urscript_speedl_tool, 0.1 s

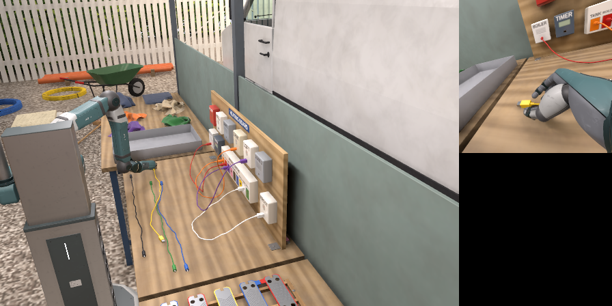R -497 925 1955, -12 55 83, 99 0 14, 15, tips 15 26 125, 15 68 126, 7 43 74. Base. Camera 964, -2 40 92, 100 4 0

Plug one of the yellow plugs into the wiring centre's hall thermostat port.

speedl(in_tool([-0.010, 0.028, 0.082, 0.00, 0.00, 0.00]), a=5)
rq_move(216)
set_thumb([0.000, 0.000, 0.000])
set_index([0.000, 0.000, 0.000])
set_middle([0.000, 0.000, 0.000])
set_base([0.000, 0.000, 0.00])
